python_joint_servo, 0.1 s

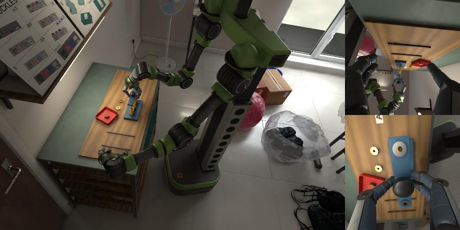R joints -20 10 116 -23 -92 -151, 527 -101 1038, -2 -1 -100, -96 28 1, 26, tips 0 -21 145, 12 22 146, -12 22 146. L joints 23 35 60 -123 85 -23, 645 282 1004, -22 -68 -70, 95 -30 0, 107, tips 0 63 145, 12 -61 146, -12 -61 147. Torso joints 714. Base. Camera 558 919 2082, -19 -62 -76, -98 17 11
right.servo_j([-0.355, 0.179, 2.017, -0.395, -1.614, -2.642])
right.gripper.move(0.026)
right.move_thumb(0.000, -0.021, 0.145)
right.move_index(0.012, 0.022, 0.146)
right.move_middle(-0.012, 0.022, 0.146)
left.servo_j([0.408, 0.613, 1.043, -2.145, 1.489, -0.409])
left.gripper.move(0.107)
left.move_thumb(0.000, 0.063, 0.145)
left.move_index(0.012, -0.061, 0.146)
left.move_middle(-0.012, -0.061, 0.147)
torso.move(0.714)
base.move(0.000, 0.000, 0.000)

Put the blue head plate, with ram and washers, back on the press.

right.servo_j([-0.357, 0.171, 1.997, -0.393, -1.599, -2.642])
right.gripper.move(0.011)
right.move_thumb(0.000, 0.000, 0.137)
right.move_index(0.012, 0.003, 0.140)
right.move_middle(-0.012, 0.002, 0.139)
left.servo_j([0.408, 0.612, 1.044, -2.145, 1.489, -0.409])
left.move_thumb(0.000, 0.064, 0.145)
